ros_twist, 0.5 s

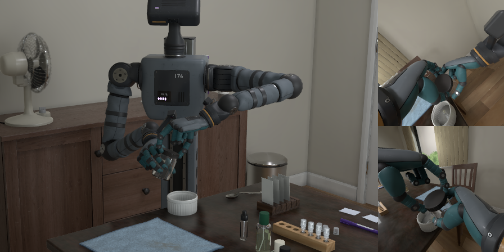R 466 36 109, 54 60 -59, 84 -42 34, 41, tips 16 17 124, 25 71 125, 7 75 125, -10 44 56, -22 42 51. L 449 47 160, 11 -38 -92, -42 82 -39, 50, tips 15 -15 124, 23 -80 125, 6 -80 125, -10 -43 55, -22 -41 51. Camera 2169 300 641, -97 -11 -23, -12 99 1

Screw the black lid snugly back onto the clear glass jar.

right_twist: {linear: {x: 0.000, y: 0.000, z: 0.000}, angular: {x: 0.00, y: 0.00, z: 0.00}}
right_gripper: {position: 0.026}
right_thumb: {thumb_x: 0.000, thumb_y: 0.000, thumb_z: 0.000}
right_index: {index_x: 0.000, index_y: 0.000, index_z: 0.000}
right_middle: {middle_x: 0.000, middle_y: 0.000, middle_z: 0.000}
right_ring: {ring_x: 0.000, ring_y: 0.000, ring_z: 0.000}
right_little: {little_x: 0.000, little_y: 0.000, little_z: 0.000}
left_twist: {linear: {x: 0.002, y: -0.001, z: -0.002}, angular: {x: 0.20, y: -0.60, z: -1.41}}
left_gripper: {position: 0.035}
left_thumb: {thumb_x: 0.000, thumb_y: 0.000, thumb_z: 0.000}
left_index: {index_x: 0.000, index_y: 0.000, index_z: 0.000}
left_middle: {middle_x: 0.000, middle_y: 0.000, middle_z: 0.000}
left_ring: {ring_x: 0.000, ring_y: 0.000, ring_z: 0.000}
left_little: {little_x: 0.000, little_y: 0.000, little_z: 0.000}
